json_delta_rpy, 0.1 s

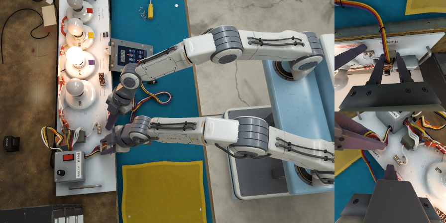R 956 -27 955, 43 42 -80, 71 -71 1, 0. L 973 52 980, 59 0 -81, 0 100 0, 31. Camera 797 260 2021, -5 -29 -96, -100 9 2

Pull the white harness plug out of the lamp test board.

{"right": {"position": {"x": -0.1, "y": -0.1, "z": -1.9}}, "left": {"position": {"x": 0.0, "y": -0.1, "z": 3.0}, "grip": 0.26}}
